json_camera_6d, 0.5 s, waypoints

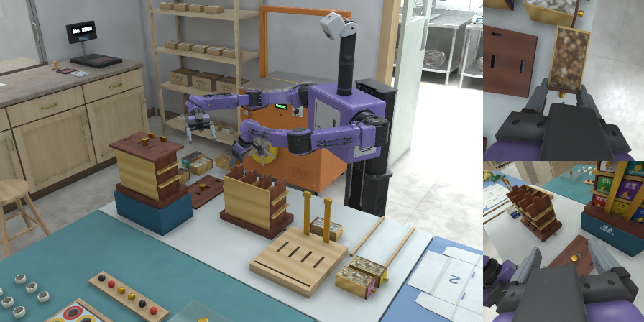R -171 -94 1963, 20 81 -55, -98 12 -18, 94. L -24 8 2106, -31 71 63, 60 -37 71, 56. Base. Camera 1009, -3 -90 -44
{"right": {"position": [-0.171, -0.094, 1.963], "rotation": [0.076, -0.576, -0.814, -0.976, 0.123, -0.179], "gripper": 0.094}, "left": {"position": [-0.024, 0.008, 2.106], "rotation": [-0.735, -0.600, 0.315, 0.604, -0.369, 0.706], "gripper": 0.056}, "base": [0.000, 0.000, 0.000]}

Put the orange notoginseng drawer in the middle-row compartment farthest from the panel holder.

{"right": {"position": [-0.171, -0.094, 1.963], "rotation": [0.076, -0.576, -0.814, -0.976, 0.123, -0.179], "gripper": 0.094}, "left": {"position": [0.005, 0.011, 2.057], "rotation": [-0.917, -0.377, -0.128, 0.058, -0.444, 0.894], "gripper": 0.046}, "base": [0.000, 0.000, 0.000]}
